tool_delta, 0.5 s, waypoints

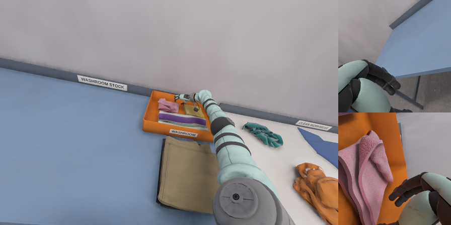R 157 392 729, -15 81 56, -94 -29 16, 40, tips 13 13 104, 18 65 105, 3 66 105. L -534 232 -123, -12 98 13, 68 18 -71, 36, tips 13 -15 105, 17 -63 105, 3 -63 105. Base. Head -46 23. Camera 1246, 12 56 82, 98 -21 0

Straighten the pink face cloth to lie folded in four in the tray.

R495523470515503492501t500500500i500500500m500500500 L500500500500500500501t500500501i500500500m500500500 B500500500
